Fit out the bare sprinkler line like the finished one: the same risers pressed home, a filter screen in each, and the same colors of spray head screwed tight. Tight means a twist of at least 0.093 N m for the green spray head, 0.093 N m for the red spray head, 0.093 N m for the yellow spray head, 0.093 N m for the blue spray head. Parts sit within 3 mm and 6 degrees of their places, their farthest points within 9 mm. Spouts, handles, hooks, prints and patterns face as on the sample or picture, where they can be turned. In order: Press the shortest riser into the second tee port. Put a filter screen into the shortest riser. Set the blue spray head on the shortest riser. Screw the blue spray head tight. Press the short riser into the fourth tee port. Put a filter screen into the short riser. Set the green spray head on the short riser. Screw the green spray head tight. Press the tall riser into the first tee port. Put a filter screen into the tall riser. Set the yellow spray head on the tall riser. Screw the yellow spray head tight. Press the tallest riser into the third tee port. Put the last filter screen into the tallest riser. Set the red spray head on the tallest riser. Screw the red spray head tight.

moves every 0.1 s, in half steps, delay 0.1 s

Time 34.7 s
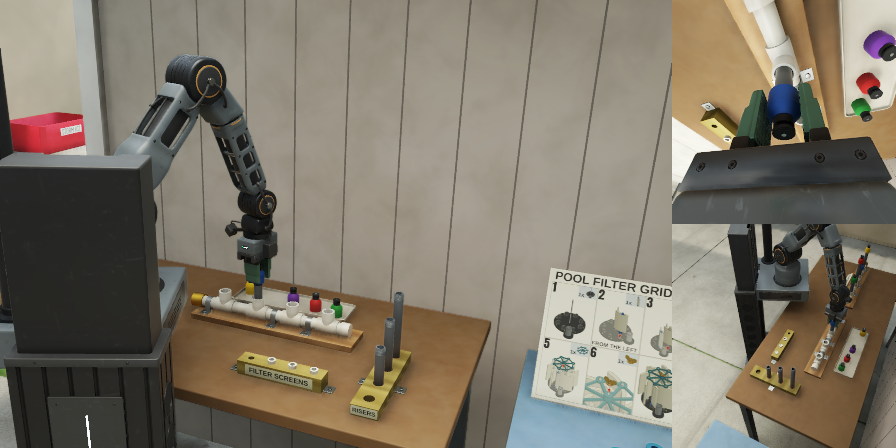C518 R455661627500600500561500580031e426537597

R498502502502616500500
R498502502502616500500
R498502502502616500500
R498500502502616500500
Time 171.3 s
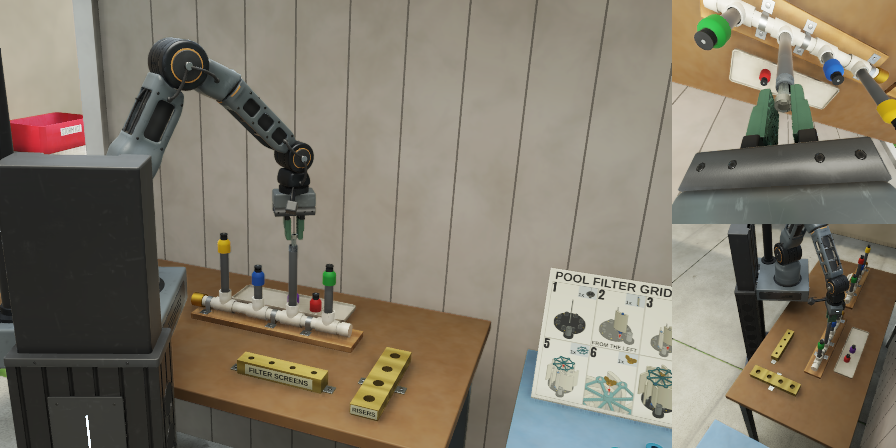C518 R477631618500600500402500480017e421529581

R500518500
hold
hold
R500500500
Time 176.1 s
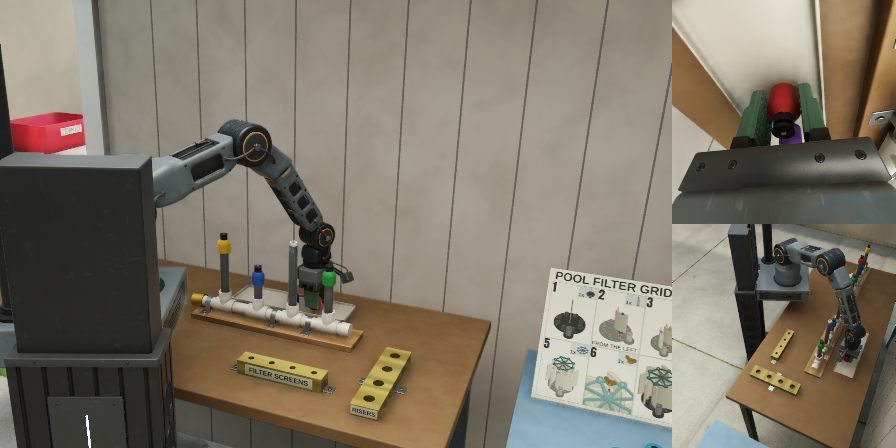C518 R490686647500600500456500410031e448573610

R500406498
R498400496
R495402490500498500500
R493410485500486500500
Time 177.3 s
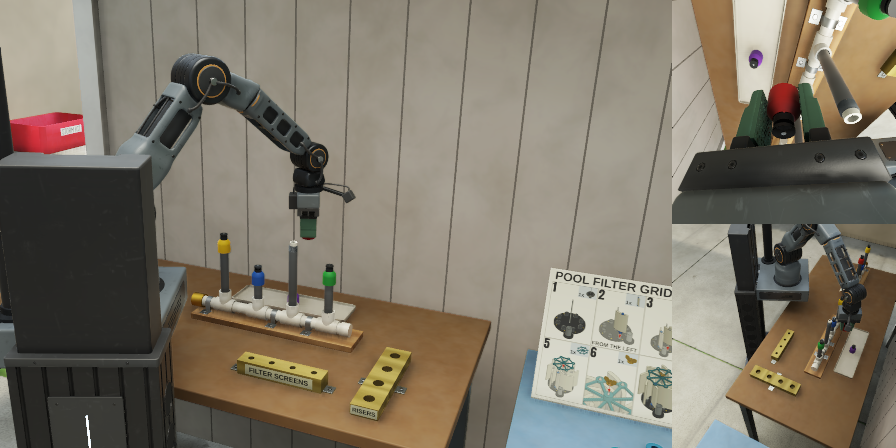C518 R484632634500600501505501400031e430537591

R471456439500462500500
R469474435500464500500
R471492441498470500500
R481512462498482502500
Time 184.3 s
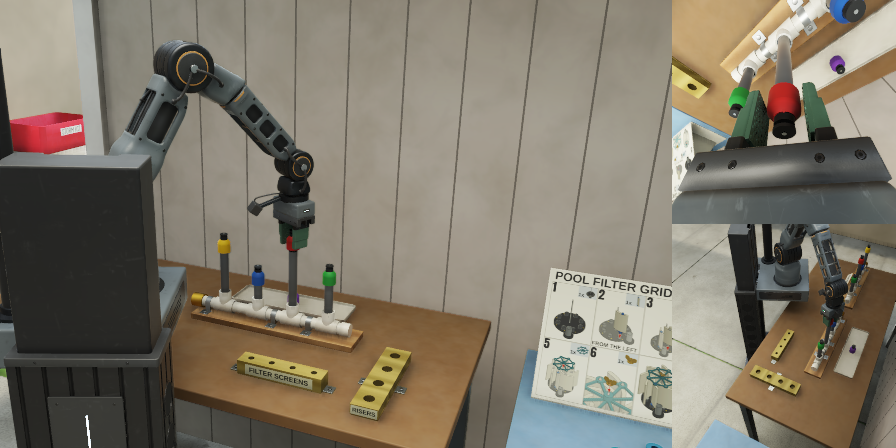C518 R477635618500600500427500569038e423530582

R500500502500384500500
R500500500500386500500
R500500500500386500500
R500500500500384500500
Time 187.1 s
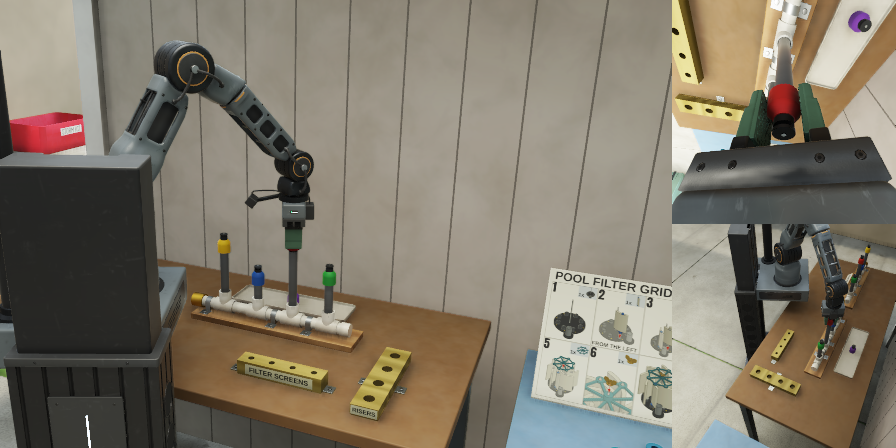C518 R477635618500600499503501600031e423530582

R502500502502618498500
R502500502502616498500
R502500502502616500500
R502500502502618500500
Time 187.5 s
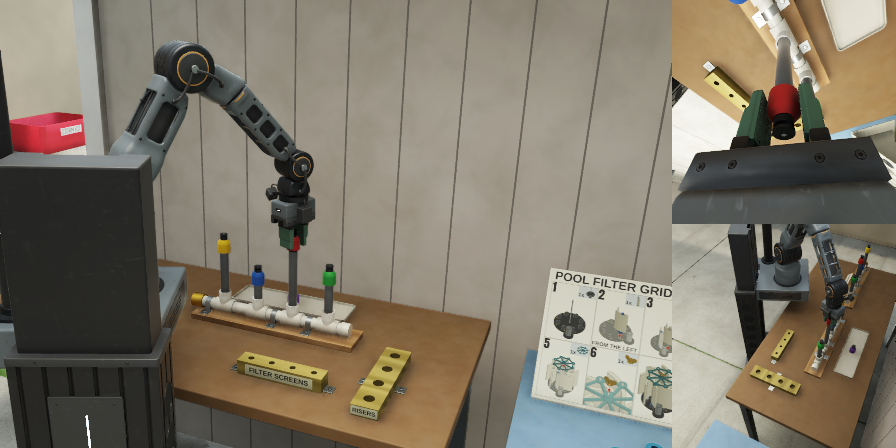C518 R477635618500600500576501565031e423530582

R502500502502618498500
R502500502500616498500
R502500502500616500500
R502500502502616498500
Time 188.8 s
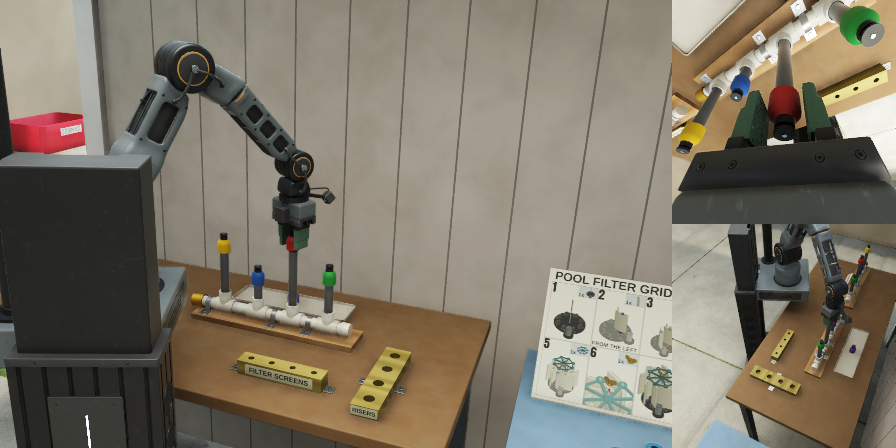C518 R477635618500600500573500431038e423530582

R500498500500408500500
R500500500500386500500
R500500500500384500500
R500500500500384500500
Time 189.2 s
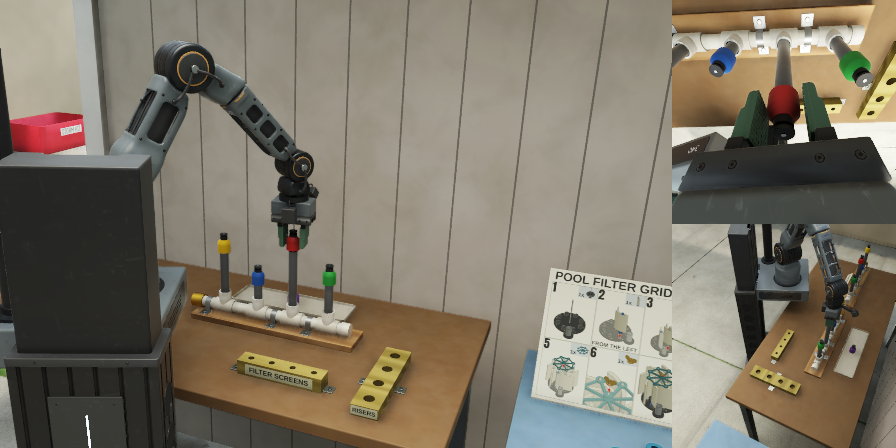C518 R477635618500600500599500488038e423530582

R500500500500386500500
R500500500500386500500
R500500500500384498500
R500500498500384498500
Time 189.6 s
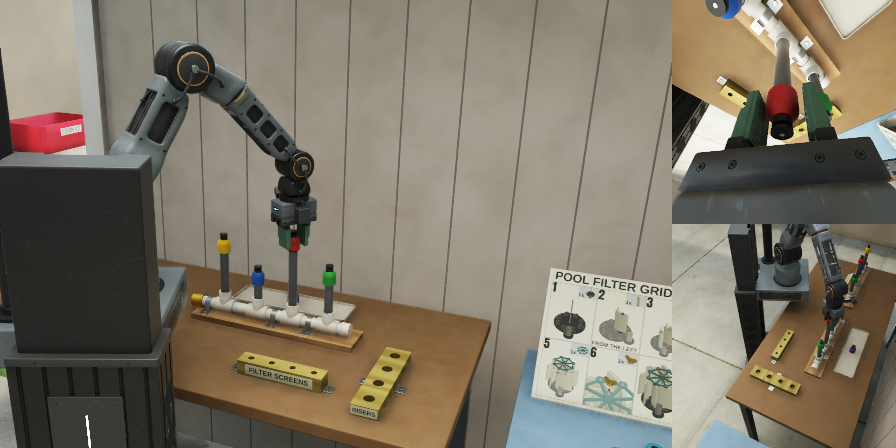C518 R477635618500600500576500565038e423530582

R500500500498384500500
R500500500498384500500
R500500500500384500500
R500500500500386500500
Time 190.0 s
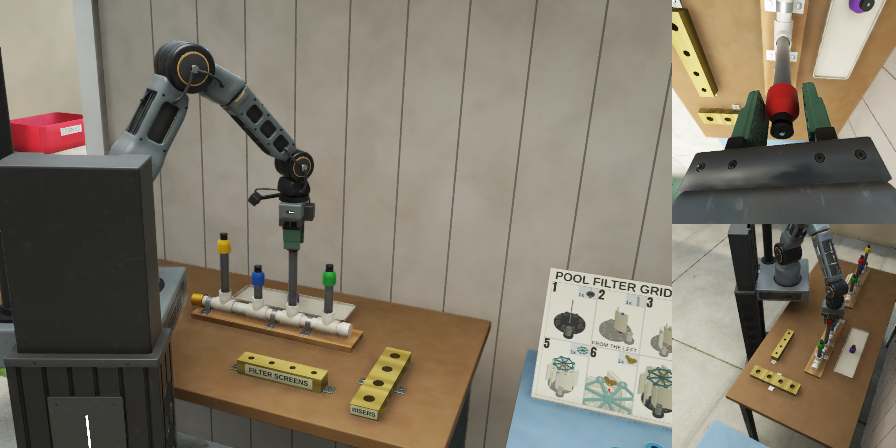C518 R477635618500600500502500600038e423530582

R500500500500386500500
R500500500500384500500
R500500500500384500500
R500500500498384500500
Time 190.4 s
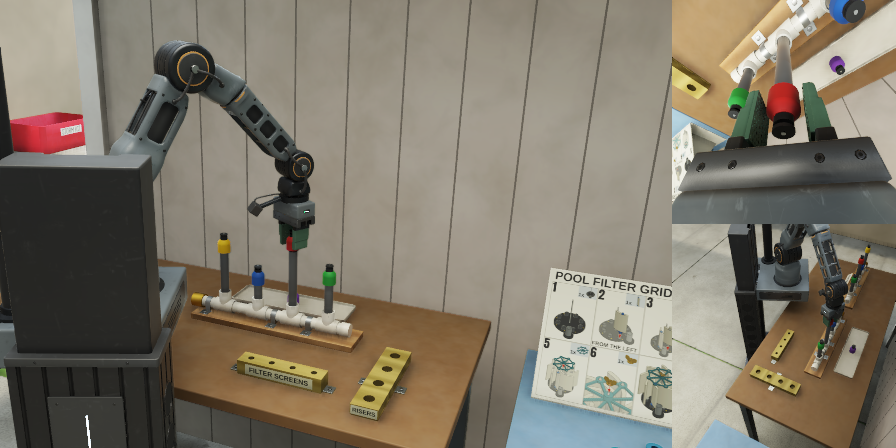C518 R477635618500600500427500569038e423530582

R500500500498384498500
R500500500500386500500
R500500500500386500500
R500500500500384500500
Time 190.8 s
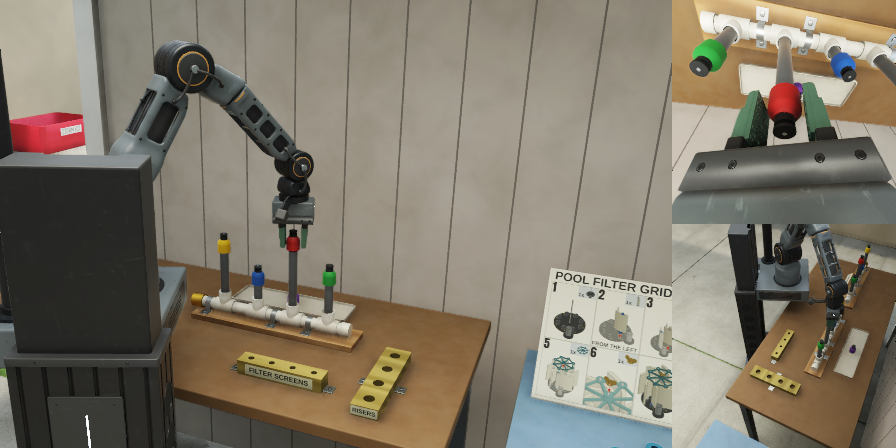C518 R477635618500600500400500493038e423530582

R500500500500392500500
R500500500500432500500
R500500500500474500500
hold
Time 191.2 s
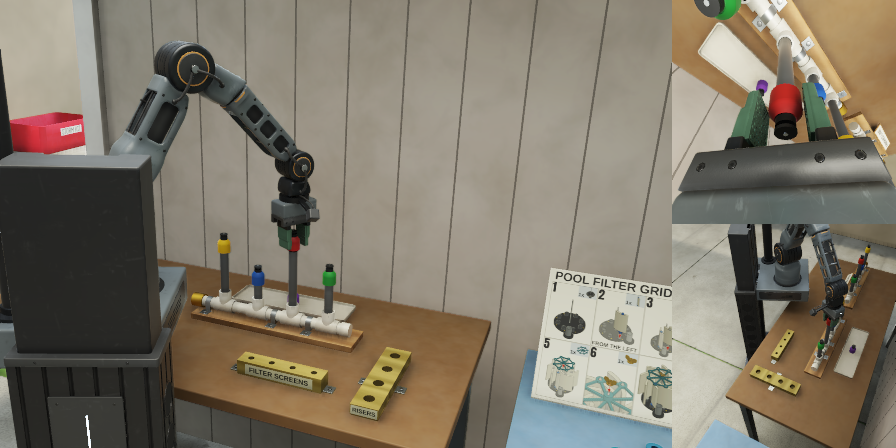C518 R477635618500600500423500436038e423530582

R500500500500500500489
hold
hold
hold
hold
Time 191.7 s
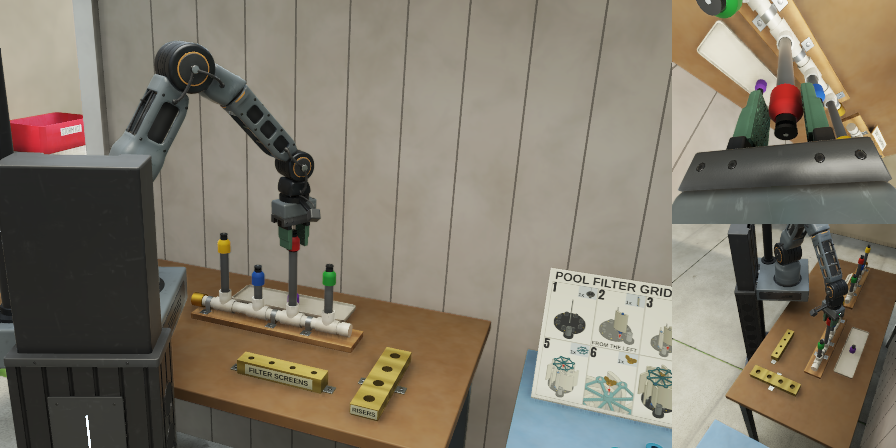C518 R477635618499600500423499436032e423530582

R502498502
R502498502500508498500
R502498502500546498500
R502498502500588500500
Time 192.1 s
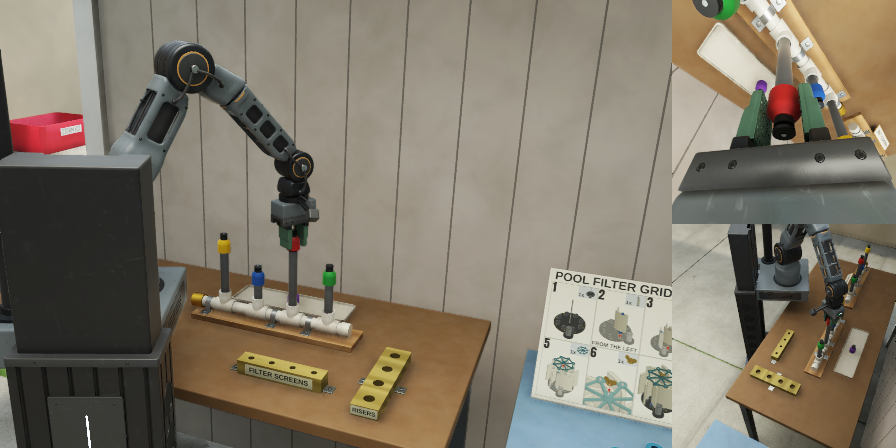C518 R477635618500600500420500440031e423530582

R502498502500610500500
R502498502500616498500
R502498502500618500500
R502498502502618500500
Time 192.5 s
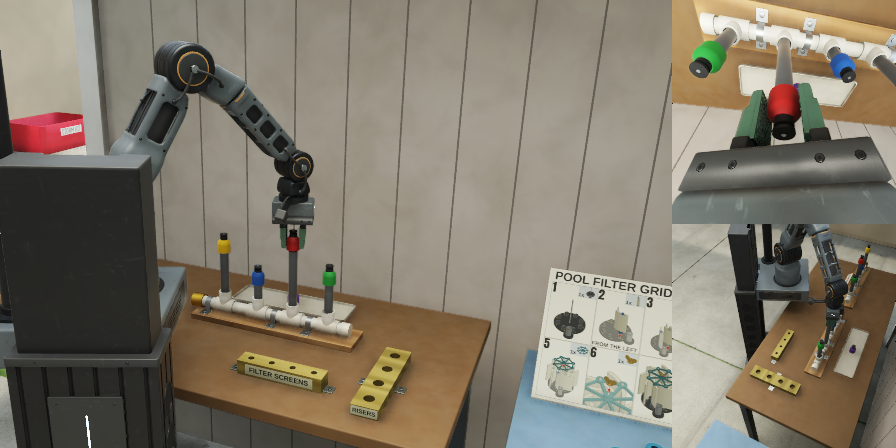C518 R477635618500600500401500514031e423530582

R502498502502616498500
R502498502500616500500
R502498502500616500500
R502498502502616500500
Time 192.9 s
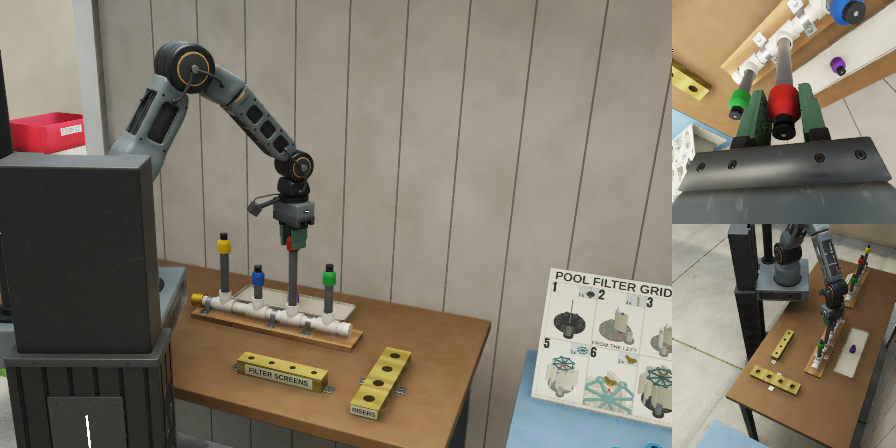C518 R477635618499600499444500583031e423530582

R502498502502616498500
R502498502500616498500
R502498502502616500500
R502498502502616500500
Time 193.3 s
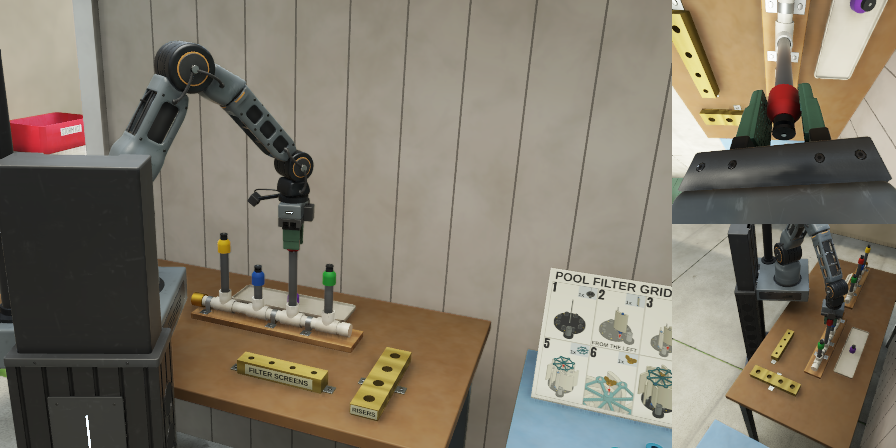C518 R477635618500600499524501597031e423530582

R502498502500616500500
R502498502500616498500
R502498502502616498500
R502498502502616500500
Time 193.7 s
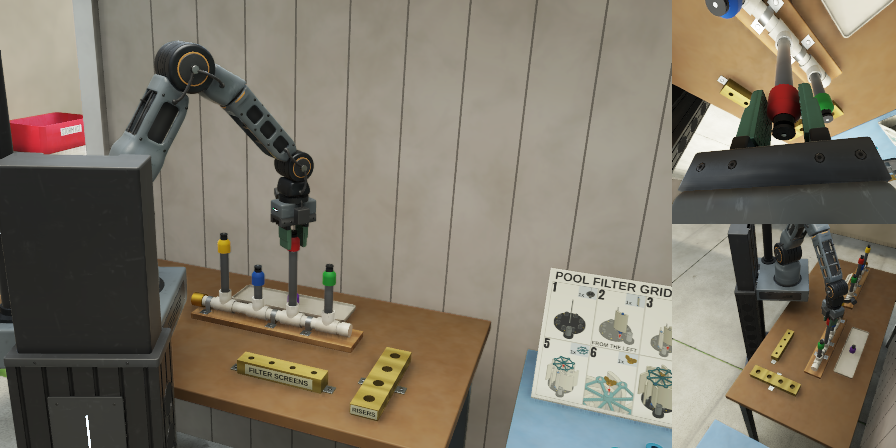C518 R477636618500600499588501547031e423530582

R502498502502616500500
R502498502500616498500
R502498502500616498500
R502498502502608498510
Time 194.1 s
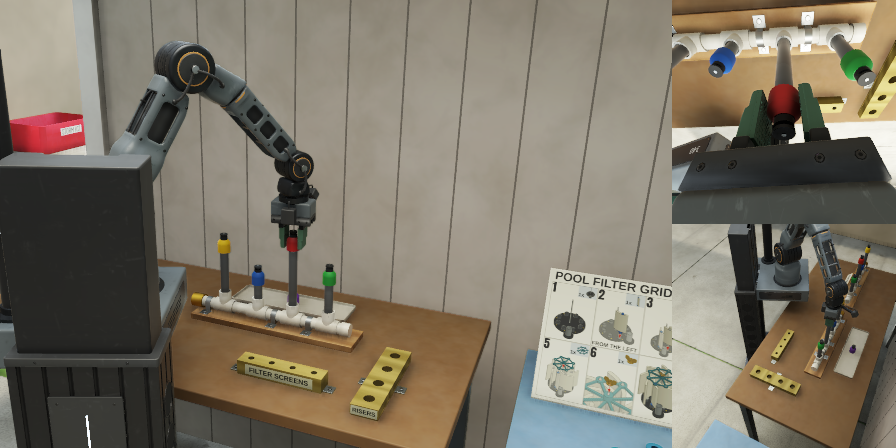C518 R477636618500600500594500466031e423530582

R502498502502568500507
R502498502500526500500
hold
R500500500
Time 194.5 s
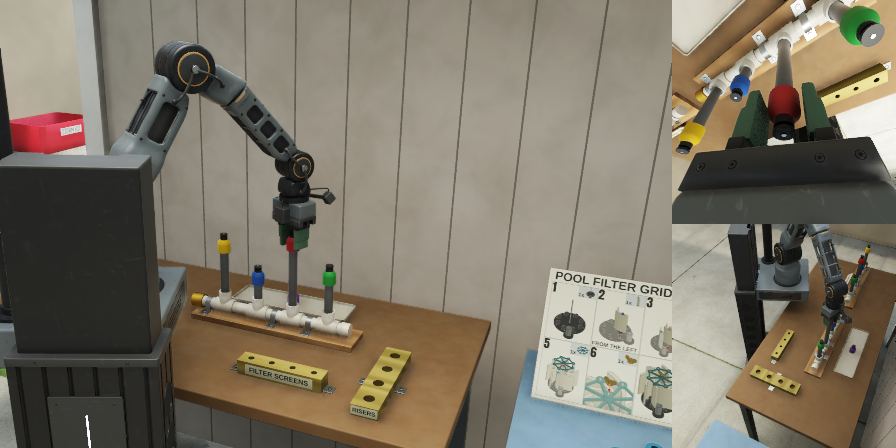C518 R477635618500600500572500431038e424530582

hold
hold
hold
R500500500500458500500
R500500500500414500500
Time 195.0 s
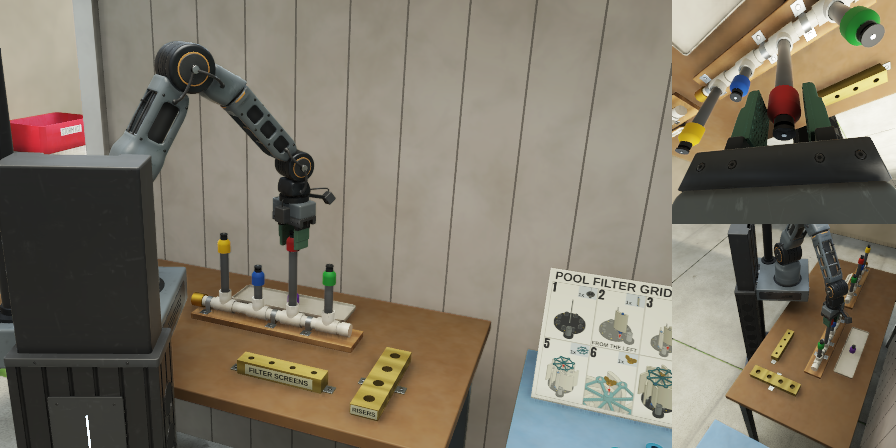C518 R477635618500600500574500433038e423530582

R500500500500394500500
R500500500500394500500
R500500500500392500500
R500500500500392500500
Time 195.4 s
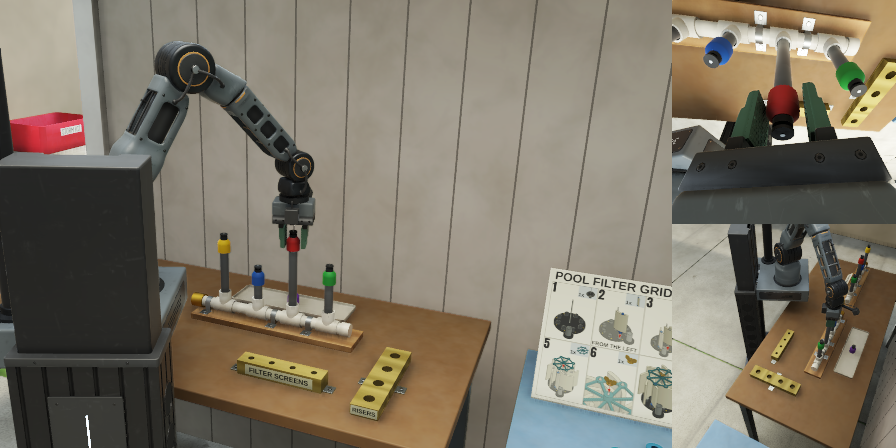C518 R477635618500600500600500502038e424530582

R500500500500392500500
R500500500500394500500
R500500500500394500500
R500500500500392500500
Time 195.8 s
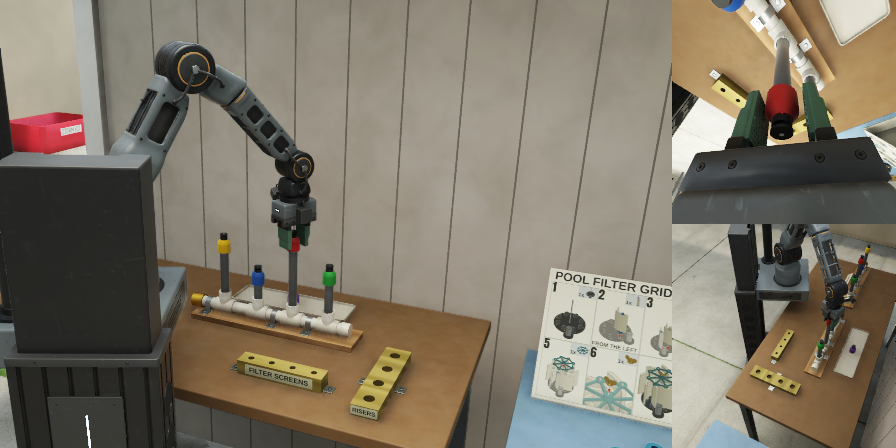C518 R477636618500600500570500572038e424530582

R500500500500392500500
R500500500500394498500
R500500500500394498500
R498500500500392500500
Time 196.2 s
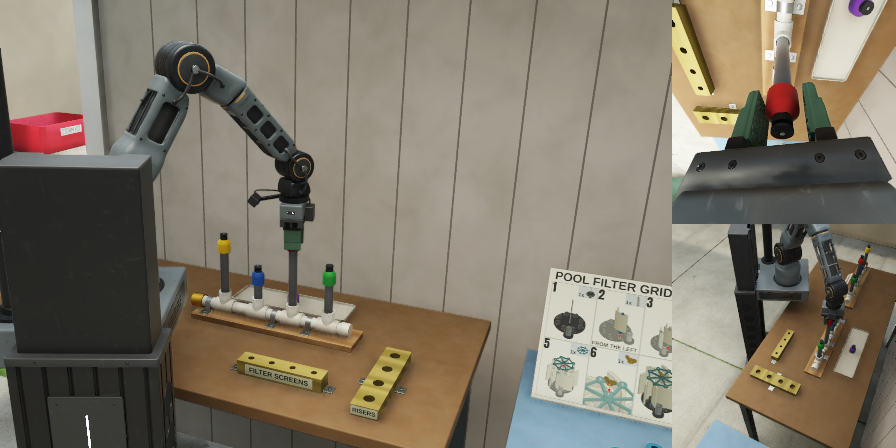C518 R477636618500600500500500600038e424530582

R500498500498392500500
R500500500498394500500
R500500500500394500500
R500500500500392500500
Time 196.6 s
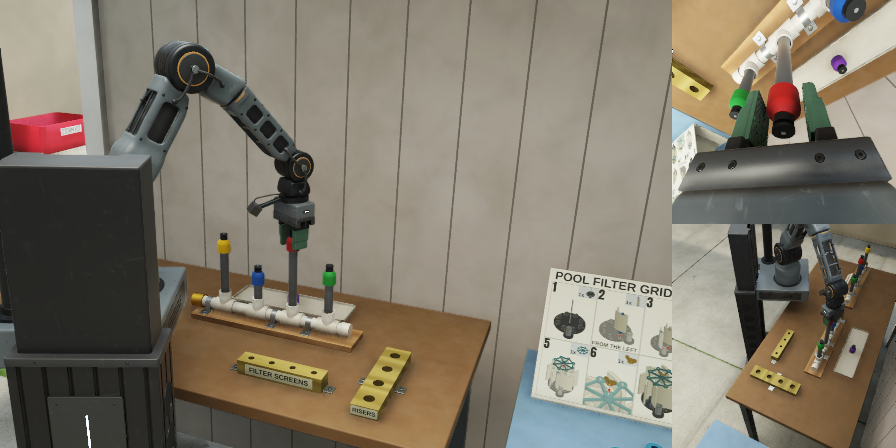C518 R477636618500600500430500571038e423530582

R500500500500392500500
R500500500500392500500
R500500500500394500500
R500500500500400498500
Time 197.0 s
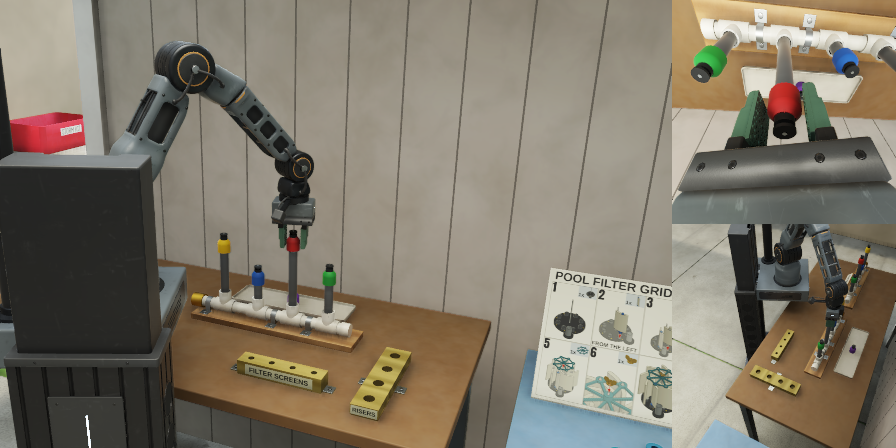C518 R477636618500600500400500501038e423530582

R500500500500436498500
R500500500500474500500
hold
R500500500500502500489
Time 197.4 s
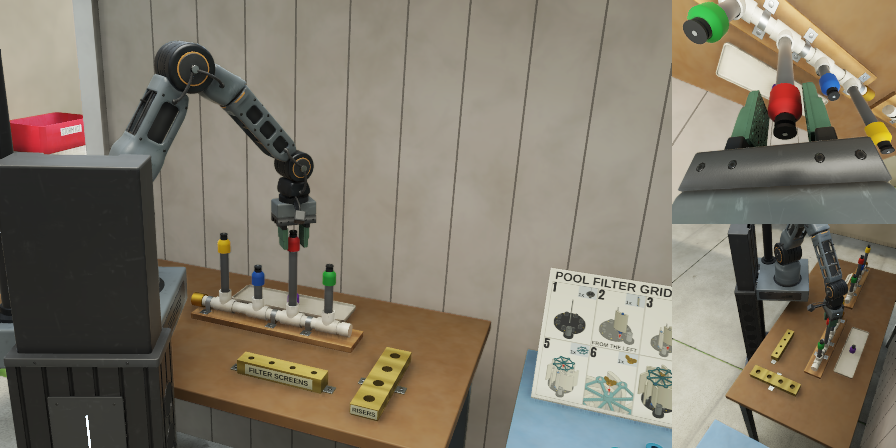C518 R477636618500600500407500463038e423530582

hold
hold
hold
hold
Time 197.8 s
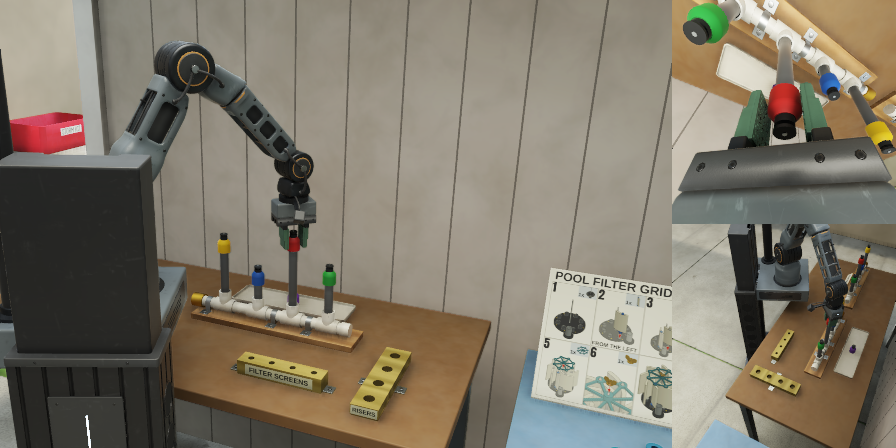C518 R477636618500600500407500464032e423530582

hold
R502498500500506500500
R502498500500542500500
R502498500500582500500
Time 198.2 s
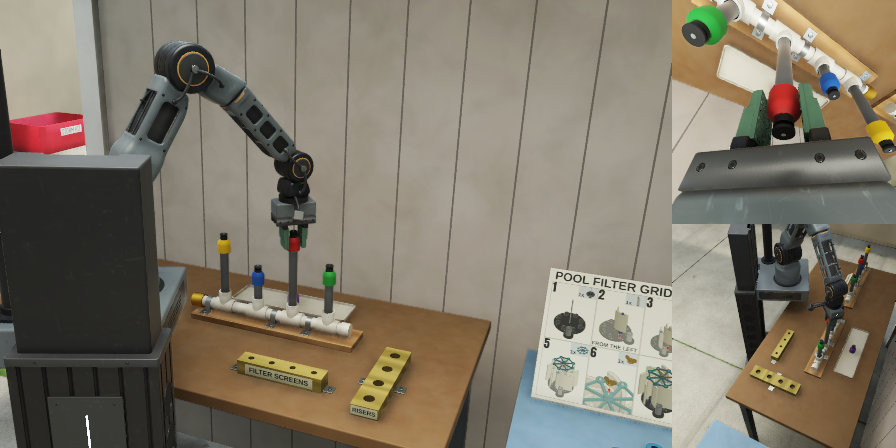C518 R477636618500600500405500468031e423530582

R502498500500604500500
R502498500500608500500
R502498500500608500500
R502498502500606500500
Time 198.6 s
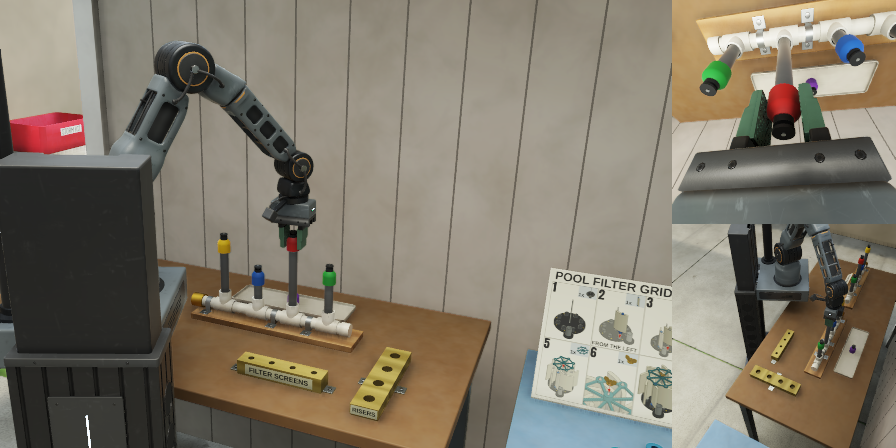C518 R477636618500600500408500540031e423530582

R502498502502606500500
R502498500502608500500
R502498502502608500500
R500500502502608500500
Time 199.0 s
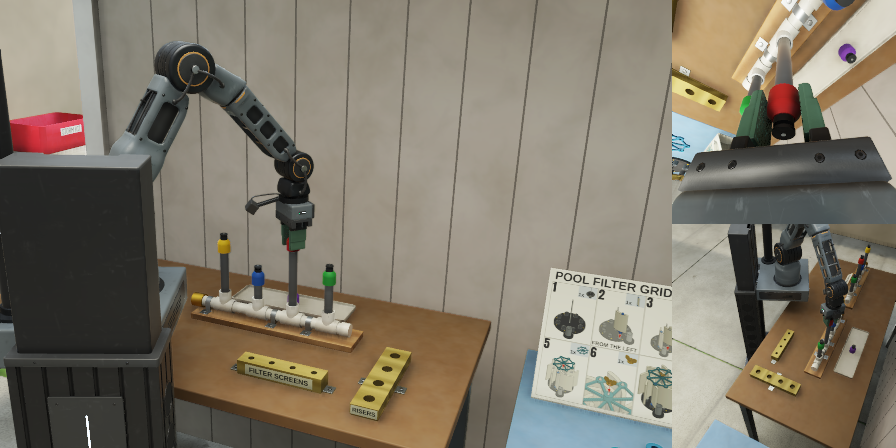C518 R477636618500600500462500593031e423530582

R500500502502608500500
R502500502502608500500
R502500502502606500500
R502500502502606500500
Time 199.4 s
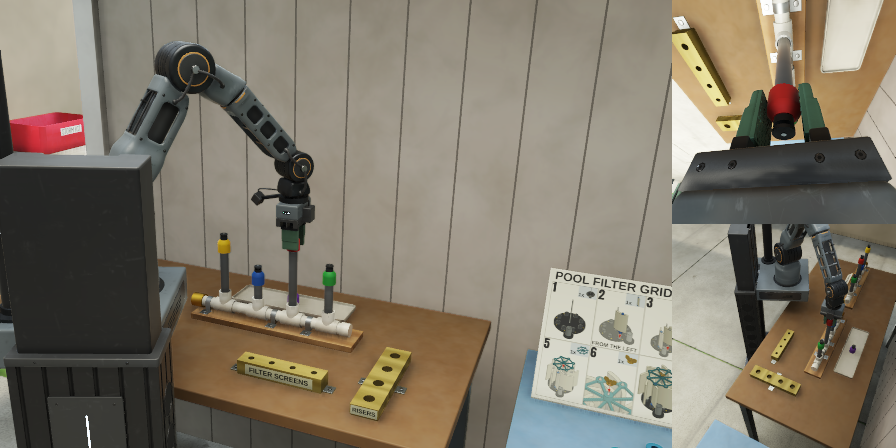C518 R477636618500600499538501593031e424530582

R502500502502606500500
R502500502502608500500
R502500502502608498500
R502500502502608498500
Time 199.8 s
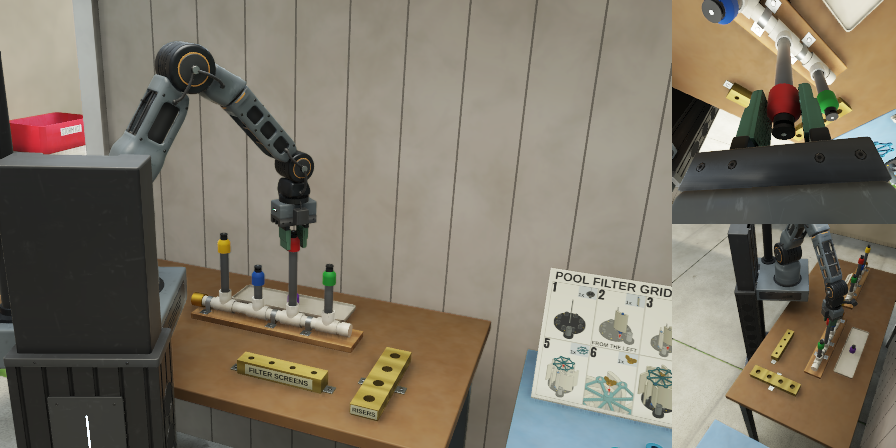C518 R477636618499600500592501540031e424530582

R502500502502606500500
R502500502502606500500
R502500502500608498500
R502500502500600498500
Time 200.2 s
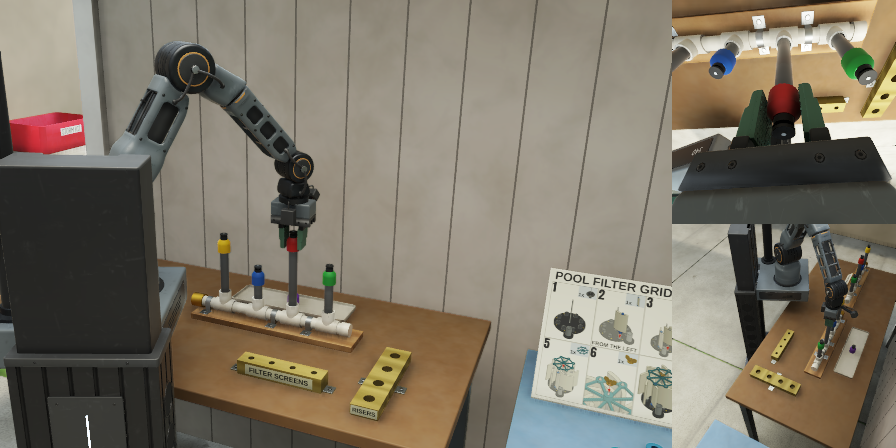C518 R477636618500600500594500465031e424530582

R502500502500564500500
R500500500500528500500
R500500500500508500500
hold
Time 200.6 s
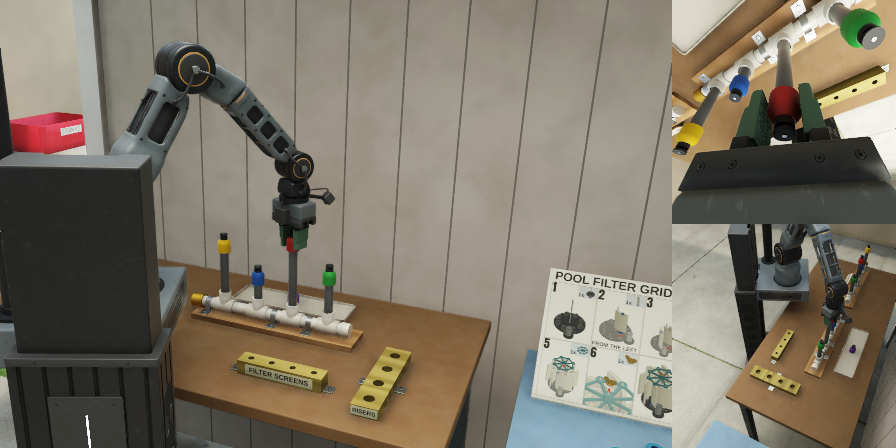C518 R477636618500600500574500432031e424530582

R500500498500502500511
hold
hold
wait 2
R500498500500500500500
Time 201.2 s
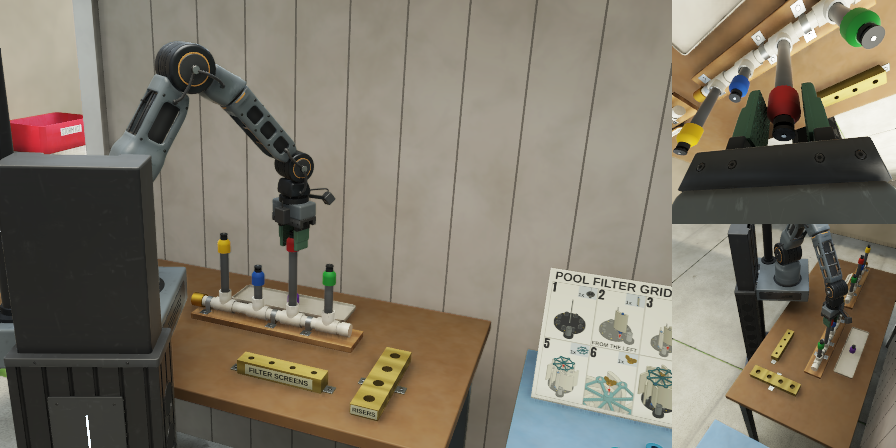C518 R477636618500600500573500432041e424530582

hold
hold
hold
R500476502
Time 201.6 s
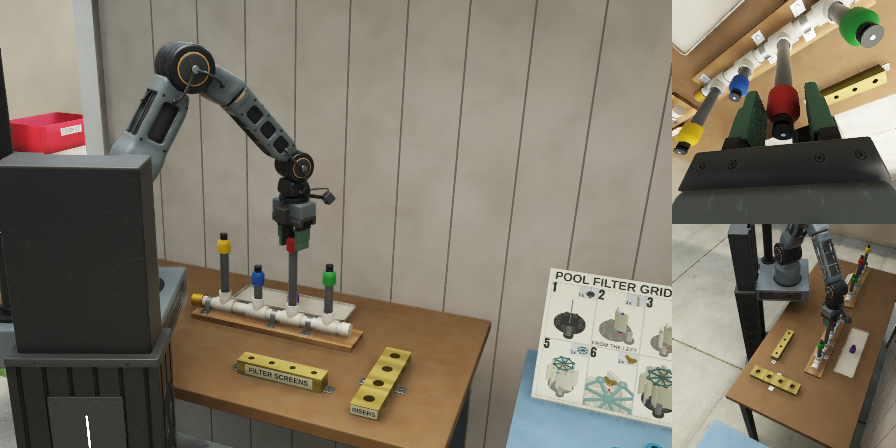C518 R477636618500600500573500432042e424530582

R498448500
R496426498
R489422493500500500540
R466436477500500500540
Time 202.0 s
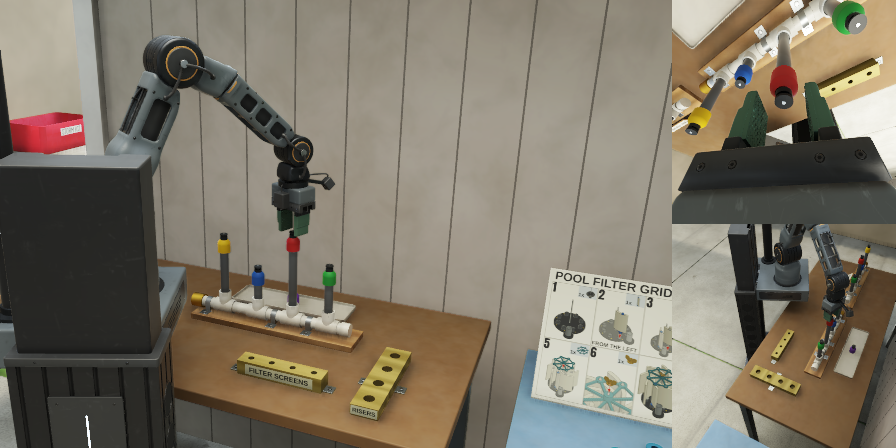C518 R476624618500600500573500432042e419527579

R439456461500500500540
R420474447500500502540
R416486445500500502540
R424494450500500500538
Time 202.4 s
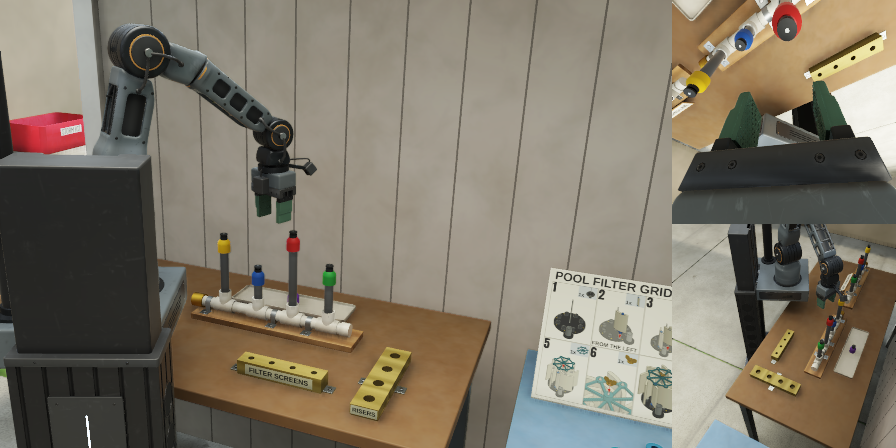C518 R463616609500600500573500432061e405522570

R435496456
R452498468
R468498479498500502500
R485500489
